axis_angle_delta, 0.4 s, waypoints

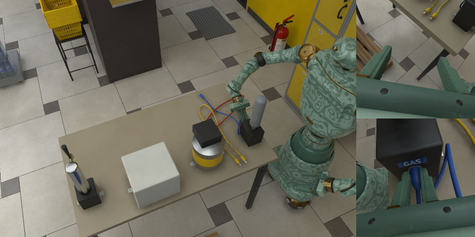R 476 -179 71, 0 78 -63, 100 0 1, 17. L 471 319 171, 48 -67 -57, -81 -58 0, 78. Base. Camera 1250 731 1564, -22 -58 -79, -92 39 -3

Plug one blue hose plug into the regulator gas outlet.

right position: -0.1 -0.2 0.1; gripper: 3.2
left position: 0.0 0.0 0.0
base: 0.0 0.0 -0.1
